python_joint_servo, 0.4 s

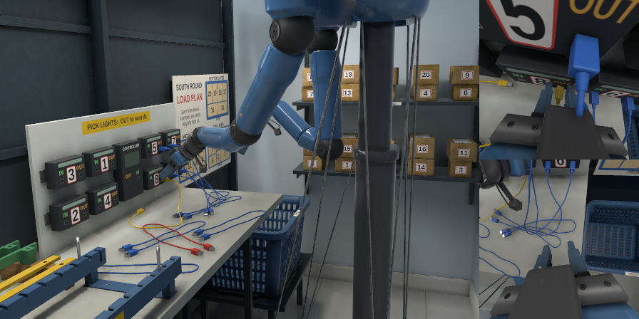R joints 28 -12 138 21 -102 -34, 399 -300 189, 49 13 -86, 25 -97 0, 34. L joints -41 36 51 -36 -54 54, 663 -152 108, 73 -1 -69, -1 -100 0, 28. Torso joints 744. Base. Camera -189 1410 495, 33 -93 -19, -94 -33 -3
right.servo_j([0.491, -0.211, 2.409, 0.358, -1.782, -0.597])
right.gripper.move(0.034)
left.servo_j([-0.716, 0.624, 0.894, -0.626, -0.940, 0.935])
left.gripper.move(0.028)
torso.move(0.744)
base.move(0.000, 0.000, 0.000)

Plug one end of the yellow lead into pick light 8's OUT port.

right.servo_j([0.491, -0.211, 2.408, 0.358, -1.781, -0.598])
left.servo_j([-0.719, 0.617, 0.912, -0.620, -0.952, 0.931])
torso.move(0.742)
